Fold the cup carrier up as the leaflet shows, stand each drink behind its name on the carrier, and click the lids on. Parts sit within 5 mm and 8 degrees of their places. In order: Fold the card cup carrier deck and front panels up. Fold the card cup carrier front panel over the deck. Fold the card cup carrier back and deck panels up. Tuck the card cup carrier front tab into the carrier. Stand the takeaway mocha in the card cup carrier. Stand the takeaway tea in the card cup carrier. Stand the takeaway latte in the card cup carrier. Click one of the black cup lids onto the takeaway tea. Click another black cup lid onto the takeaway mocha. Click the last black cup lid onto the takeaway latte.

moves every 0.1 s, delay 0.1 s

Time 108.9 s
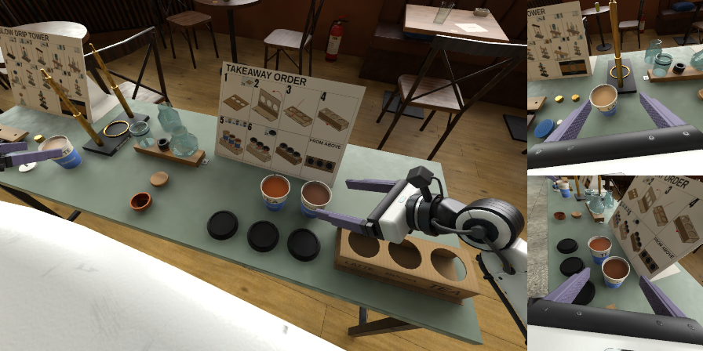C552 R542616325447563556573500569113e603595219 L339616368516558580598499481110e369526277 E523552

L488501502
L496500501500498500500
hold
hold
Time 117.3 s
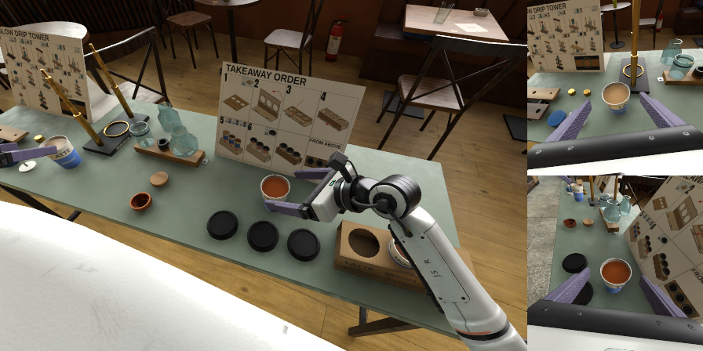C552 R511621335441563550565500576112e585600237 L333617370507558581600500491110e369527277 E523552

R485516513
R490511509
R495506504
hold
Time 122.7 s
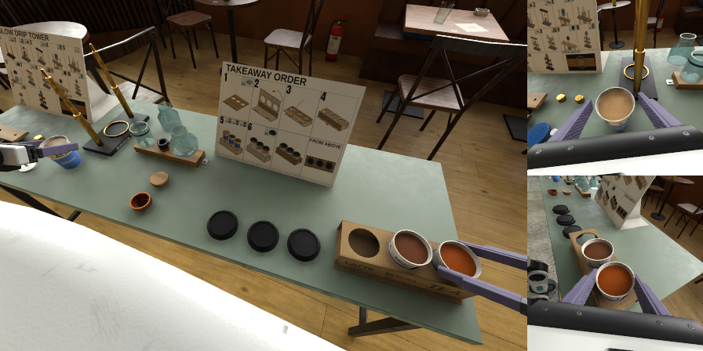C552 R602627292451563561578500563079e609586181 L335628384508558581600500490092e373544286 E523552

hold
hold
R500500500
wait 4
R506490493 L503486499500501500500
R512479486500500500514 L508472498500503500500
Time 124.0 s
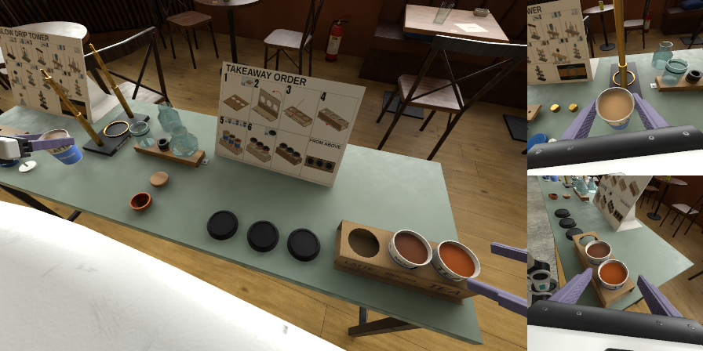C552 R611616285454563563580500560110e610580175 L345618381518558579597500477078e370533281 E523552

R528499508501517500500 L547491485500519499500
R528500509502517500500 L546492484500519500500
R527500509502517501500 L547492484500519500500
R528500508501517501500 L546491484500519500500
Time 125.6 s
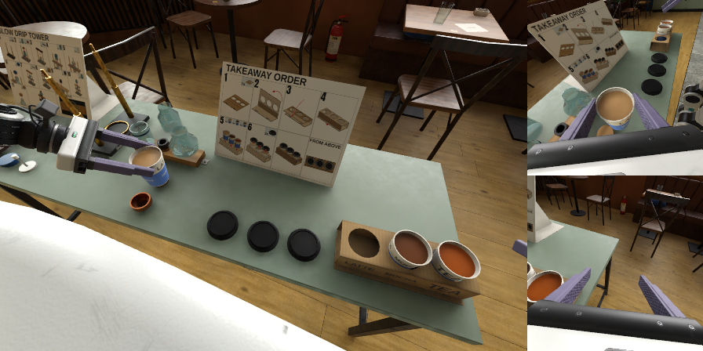C552 R645614293506558582600501492110e606583172 L432609349579559518522500403078e371523278 E523552

L551499481500515500500
L551499480500513500500
L551499481500510499500
L551499482500507499500
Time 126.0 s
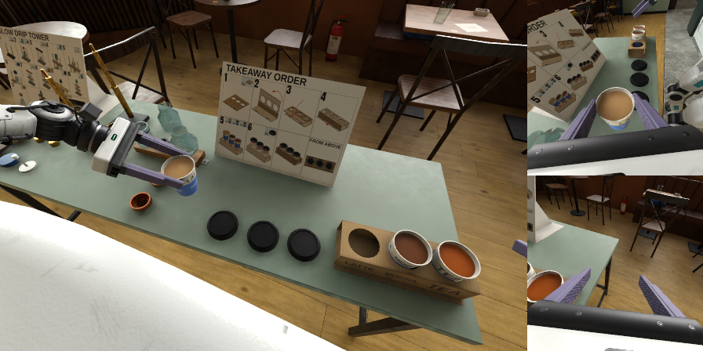C552 R645614293506558581600500492110e606583172 L454610340581559500500500400078e371530283 E523552

L551499482500506499500
L550498482500506499500
L550498483500505499500
L551499483500505500500
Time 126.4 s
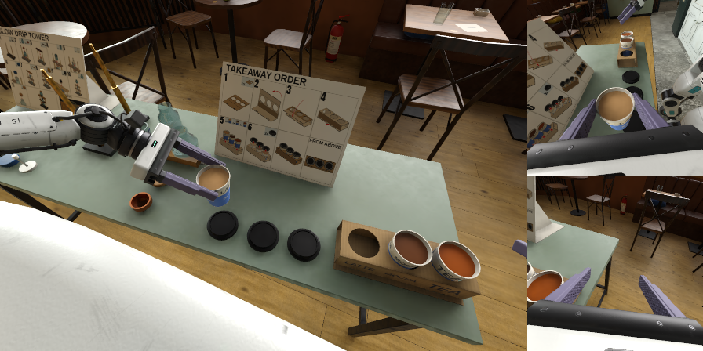C552 R645614293506558581600500492110e606583172 L477609331581558491489500401078e373541288 E523552

L551499482500505500500e518533520
L550500483500504499500e523530522
L551500484500504499500
L551500485500503500500
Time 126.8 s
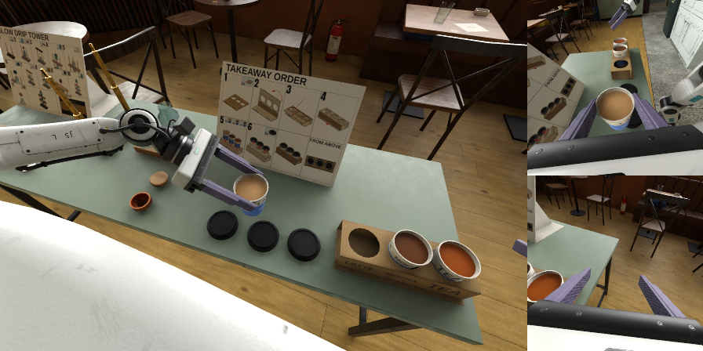C552 R645614293506558581600500492110e606583172 L499609324580558485482500402078e381556296 E523552

L551500485500502500500
L551500484
L549499482
L549498481
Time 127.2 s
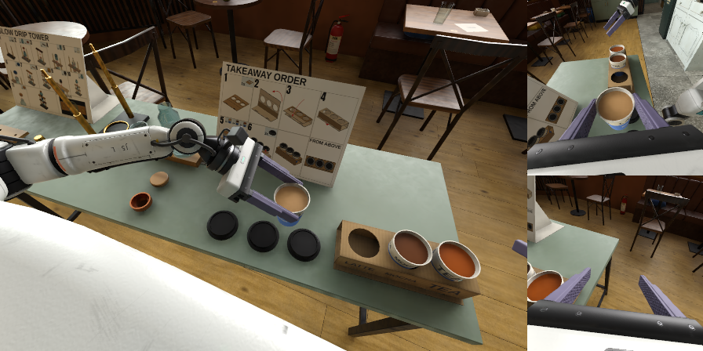C552 R645614293506558581600500492110e606583172 L522610317579558482478500403078e397569307 E523552

L549498481
L549498482
L549499482
L548500483
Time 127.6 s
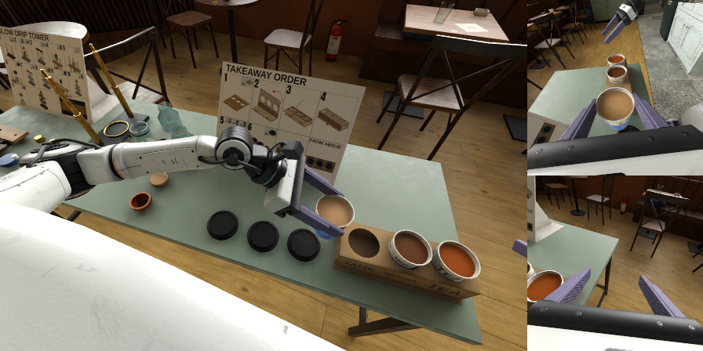C552 R645614293506558581600500492110e606583172 L544609308579558482478500402078e416577313 E523552

L540500487
L530500491e529504503
L515500496
L504500499
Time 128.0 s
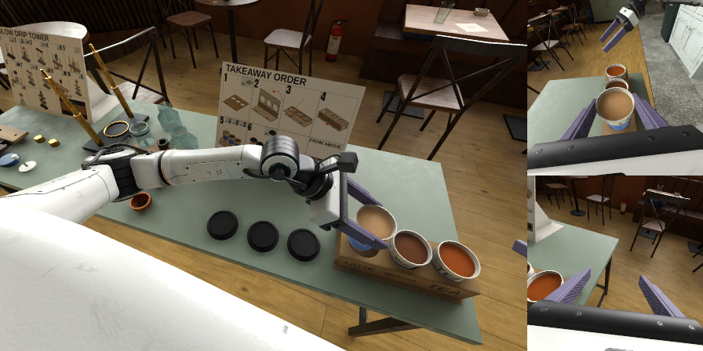C552 R645614293506558581600500492110e606583172 L562609302579558482478500402078e434581316 E523552

hold
hold
L500510500
L501520500
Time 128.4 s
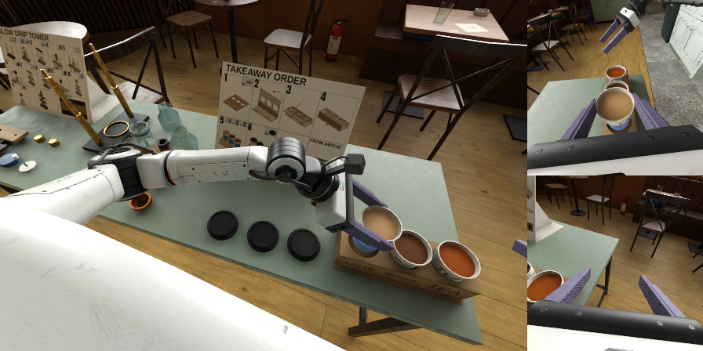C552 R645614293506558582600500492110e606583172 L563610302580558482478500402078e435581316 E523552

L501525499
L500526500
L500523500
L500518500
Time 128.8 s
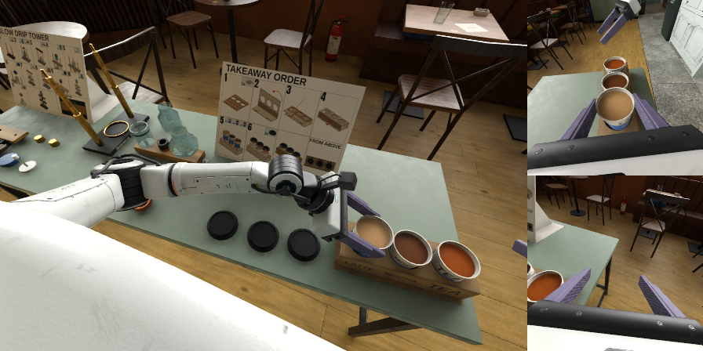C552 R645614293506558582600501492110e606583172 L564621302579558482478500402078e435585313 E523552

L499514500
L499511500500500500517
L500506500
L500501500
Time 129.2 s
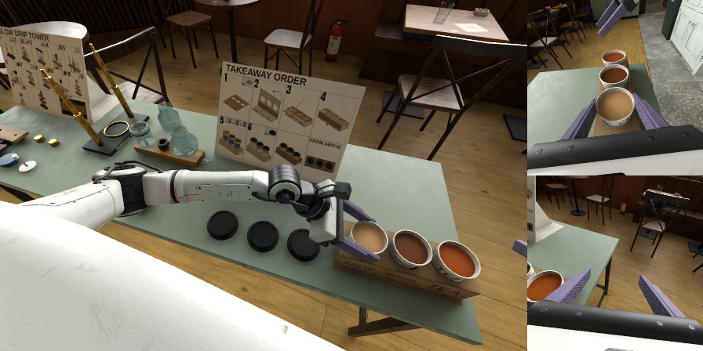C552 R645614293506558582600501492110e606583172 L564627302579558482478500402078e435587311 E523552

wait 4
L500500500
hold
hold
L499498500
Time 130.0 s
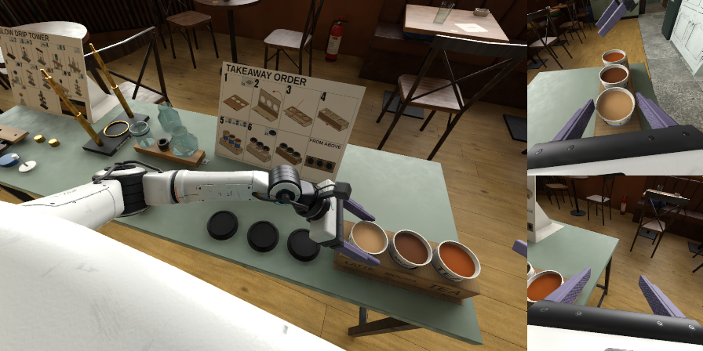C552 R645614293506558582600501492110e606583172 L564627302579558482478500402095e435587311 E523552

L490490502
L480481505500500500520
L470476507
L463477507
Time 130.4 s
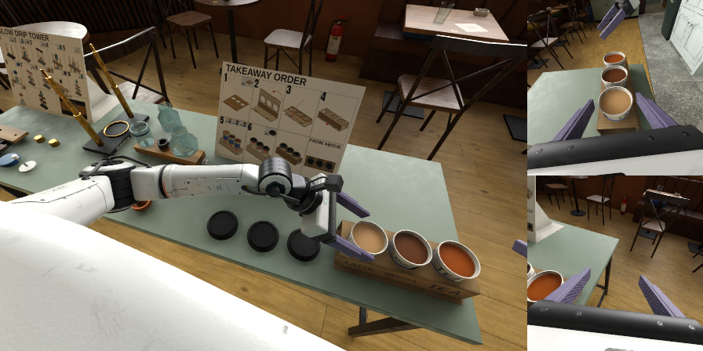C552 R645614293506558582600501492110e606583172 L558621303580558482478500402097e430585312 E523552

L458493507500502500500
L455510507500503501500
L454520507500503501500
L455522506500503501500
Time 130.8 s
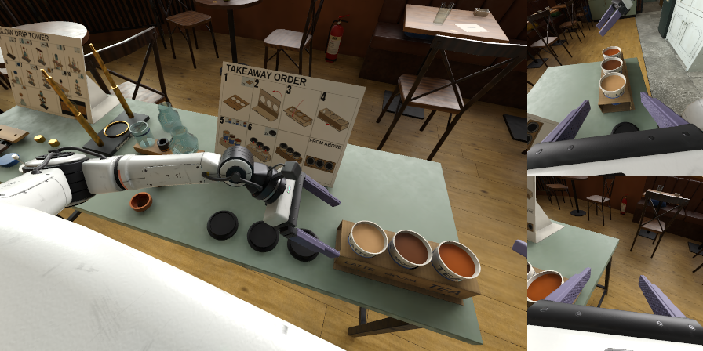C552 R645614293506557582600501492110e606583172 L539620307579559481476500403115e413579311 E523552

L455522506500503501500
L456521507500503501500
L463518505500503501500
L473513503
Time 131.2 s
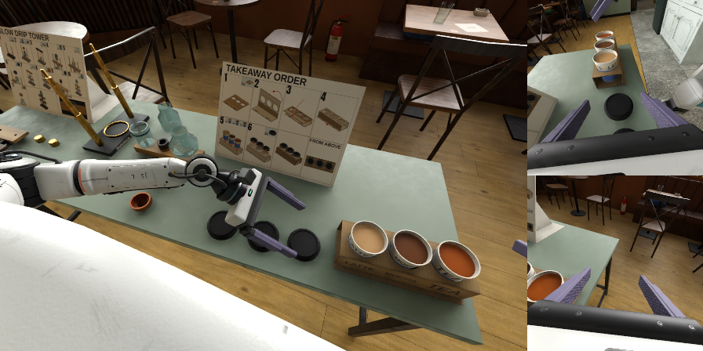C552 R645614293506557582600501492110e606583172 L519629309577560477472500404115e398574304 E523552

R500500500 L486507502
L496503501
hold
L500500500
